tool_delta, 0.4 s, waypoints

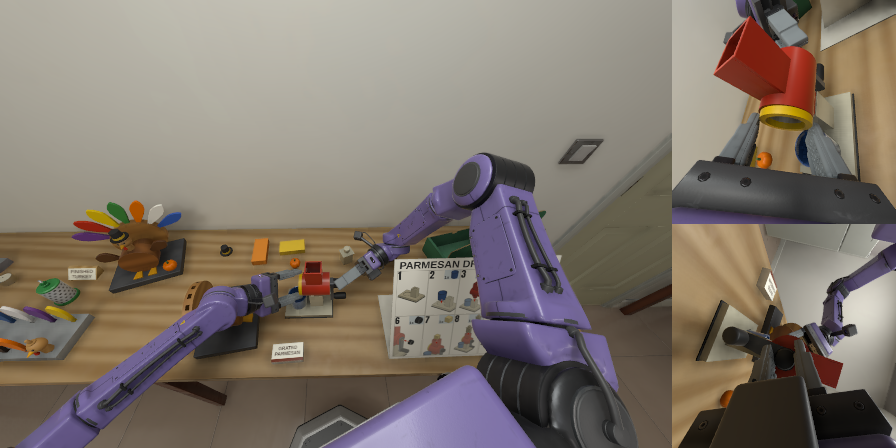R 12 576 332, -82 27 -51, 1 -88 -48, 27. L -113 575 331, 69 47 55, 3 75 -67, 59. Base. Camera 1548, 0 71 71, 100 0 0

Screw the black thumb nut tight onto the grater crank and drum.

R501501499460502559473 L501500502501501502490 B500500500
